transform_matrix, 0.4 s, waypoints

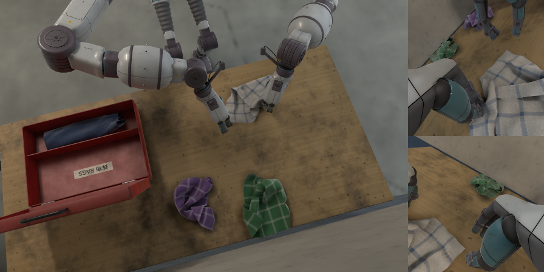R 765 -24 868, -1 17 -99, 100 8 0, 42, tips 21 27 154, 30 89 154, 6 89 154. L 749 179 835, -3 1 -100, -81 58 3, 0, tips 22 -47 154, 31 -63 155, 6 -63 154. Base. Camera 1165 -187 2020, -29 6 -96, 30 95 -4
right matrix: -0.080 0.997 -0.011 0.765 0.982 0.080 0.170 -0.024 0.171 0.003 -0.985 0.868; gripper: 0.042; thumb: 0.021 0.027 0.154; index: 0.030 0.089 0.154; middle: 0.006 0.089 0.154
left matrix: -0.581 -0.814 -0.028 0.749 -0.814 0.581 0.009 0.179 0.009 0.028 -1.000 0.835; gripper: 0.000; thumb: 0.022 -0.047 0.154; index: 0.031 -0.063 0.155; middle: 0.006 -0.063 0.154
base: 0.000 0.000 0.000

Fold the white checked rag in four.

right index: 0.031 0.090 0.155
left matrix: -0.574 -0.812 -0.105 0.758 -0.801 0.583 -0.134 0.194 0.170 0.008 -0.985 0.857; thumb: 0.025 -0.083 0.139; index: 0.028 -0.040 0.145; middle: 0.006 -0.054 0.149
